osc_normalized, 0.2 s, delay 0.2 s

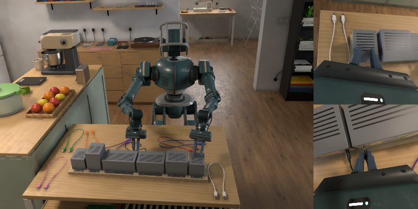R 680 -226 65, 43 -3 -90, -9 -100 -1, 12. L 766 117 111, 63 -19 -75, -30 -96 0, 25. Base. Camera 2034 -5 1020, -90 -6 -44, -5 100 -4

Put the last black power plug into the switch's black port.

[-0.032, 0.000, 0.003, 0.000, 0.000, 0.000, 0.99, 0.000, 0.000, 0.000, 0.000, 0.000, 0.000, 0.54, 0.002, 0.000, 0.001]
